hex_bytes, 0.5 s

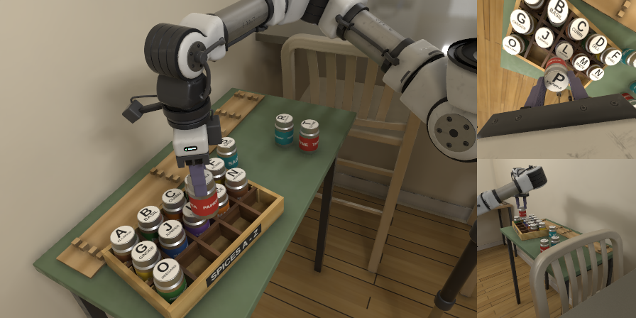R -92 397 452, 0 100 1, -11 -1 99, 43. Base. Camera 585, -4 62 78, 100 7 0

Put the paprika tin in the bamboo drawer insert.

90956F89C8027FD831B00800800800
